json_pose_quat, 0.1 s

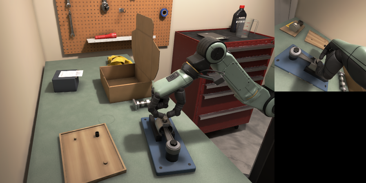R 548 -17 95, 7 1 -100, 99 -10 7, 2, tips 22 39 129, 25 68 130, 8 53 78, -13 50 70. Base. Camera 778 497 490, -23 -85 -47, -97 25 1
{"arm": {"position": [0.548, -0.017, 0.095], "rotation": [0.020, 0.741, 0.670, 0.032], "gripper": 0.002, "thumb": [0.022, 0.039, 0.129], "index": [0.025, 0.068, 0.130], "middle": [0.008, 0.053, 0.078], "ring": [-0.013, 0.050, 0.070]}, "base": [0.000, 0.000, 0.000]}

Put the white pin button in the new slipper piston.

{"arm": {"position": [0.548, -0.017, 0.090], "gripper": 0.000, "thumb": [0.023, 0.042, 0.127], "index": [0.025, 0.064, 0.129]}}
